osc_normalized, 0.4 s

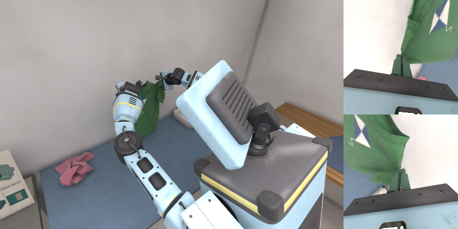R 816 -131 413, 84 7 -53, 54 -11 84, 4. L 815 125 413, 85 -8 -52, -53 -11 -84, 3. Base. Camera -63 443 911, 64 -51 -57, -61 -80 2

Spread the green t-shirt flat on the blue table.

[-0.007, 0.001, -0.216, 0.004, 0.028, 0.009, 0.89, -0.010, -0.001, -0.219, 0.003, 0.027, -0.015, 0.90, 0.000, 0.000, 0.000]
